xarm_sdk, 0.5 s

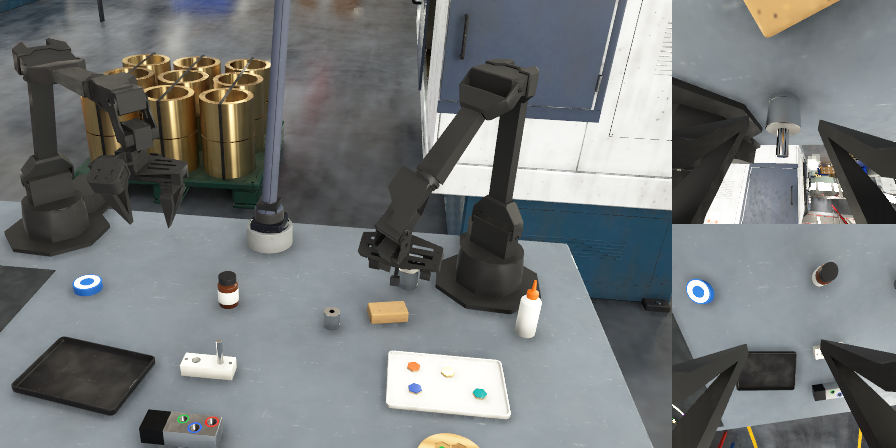R 327 -114 213, -3 4 -100, 2 100 4, 66. L 135 307 54, -63 12 -77, -18 -98 0, 63. Camera 1200 336 724, -87 -14 -48, -17 98 3
right.set_servo_cartesian([326.6, -113.6, 213.2, 177.9, -1.6, 179.0])
right.set_gripper_position(850)
left.set_servo_cartesian([134.7, 306.6, 54.5, -179.8, 40.0, -10.3])
left.set_gripper_position(811)

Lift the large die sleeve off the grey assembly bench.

left.set_servo_cartesian([107.4, 309.2, 28.6, -180.2, 39.5, -10.5])
